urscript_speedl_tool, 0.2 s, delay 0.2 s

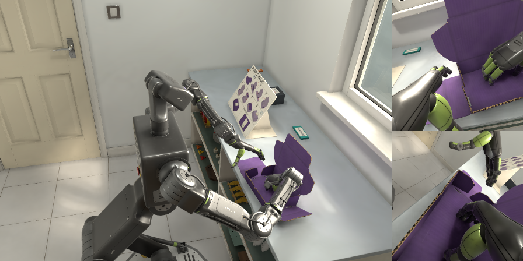R 363 1128 1135, 6 100 2, -31 0 95, 73, tips 15 3 124, 22 90 125, 4 91 125, -13 92 122, -27 92 108. L 262 1068 1268, 14 92 -37, -92 -2 -39, 96, tips 15 37 106, 21 -130 107, 4 -130 108, -13 -131 104, -31 -125 84. Base. Camera 1905, 1 56 83, 100 -1 0

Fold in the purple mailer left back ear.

speedl(in_tool([-0.002, -0.002, 0.002, -0.01, 0.00, 0.00]), a=5) # right
rq_move(63) # right
set_thumb([0.000, 0.000, 0.000]) # right
set_index([0.000, 0.000, 0.000]) # right
set_middle([0.000, 0.000, 0.000]) # right
set_ring([0.000, 0.000, 0.000]) # right
set_little([0.000, 0.000, 0.000]) # right
speedl(in_tool([0.090, -0.065, -0.036, 0.11, -1.19, -0.12]), a=5) # left
rq_move(0) # left
set_thumb([0.000, -0.024, 0.017]) # left
set_index([0.000, 0.015, 0.008]) # left
set_middle([0.000, 0.006, 0.004]) # left
set_ring([0.000, 0.000, 0.000]) # left
set_little([0.000, 0.000, 0.000]) # left
set_base([0.000, 0.000, 0.00])
